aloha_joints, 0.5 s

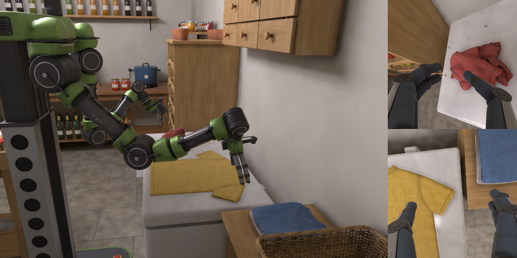R joints 12 39 78 44 -109 91, 702 -273 991, 21 0 -98, 1 -100 0, 126, tips 0 -75 146, 12 74 147, -12 74 147. L joints 35 -5 140 29 -110 49, 454 418 1020, 65 45 -61, 5 -83 -56, 39, tips 0 29 146, 12 -27 147, -12 -27 147. Torso joints 617. Base. Camera 389 -1193 1484, 14 94 -32, 99 -15 1
[0.608, -0.096, 2.450, 0.508, -1.927, 0.851, 0.31, 0.000, 0.029, 0.146, 0.012, -0.027, 0.147, -0.012, -0.027, 0.147, 0.212, 0.675, 1.364, 0.776, -1.900, 1.592, 1.00, 0.000, -0.075, 0.146, 0.012, 0.074, 0.147, -0.012, 0.074, 0.147, 0.617, 0.000, 0.000, 0.000]

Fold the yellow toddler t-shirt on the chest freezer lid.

[0.533, -0.098, 2.450, 0.665, -1.932, 1.165, 0.31, 0.000, 0.029, 0.146, 0.012, -0.028, 0.147, -0.012, -0.028, 0.147, 0.212, 0.675, 1.364, 0.776, -1.900, 1.592, 1.00, 0.000, -0.075, 0.146, 0.012, 0.074, 0.147, -0.012, 0.074, 0.147, 0.617, 0.000, 0.000, 0.000]
